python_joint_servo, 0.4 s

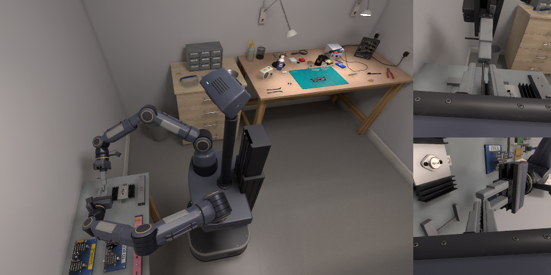R joints 9 56 11 59 33 71 -16, 623 -64 123, -1 87 -50, 0 50 87, 2. L joints 14 68 33 60 30 59 73, 625 -34 111, 1 -97 -25, -100 -1 0, 20. Torso joints 445. Base. Camera 179 595 1150, -11 -65 -75, -98 18 0
right.servo_j([0.159, 0.985, 0.191, 1.029, 0.573, 1.239, -0.276])
right.gripper.move(0.002)
left.servo_j([0.247, 1.194, 0.568, 1.054, 0.522, 1.029, 1.266])
left.gripper.move(0.020)
torso.move(0.445)
base.move(0.000, 0.000, 0.000)

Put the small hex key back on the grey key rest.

right.gripper.move(0.000)
left.servo_j([0.247, 1.194, 0.567, 1.052, 0.522, 1.030, 1.268])
left.gripper.move(0.001)
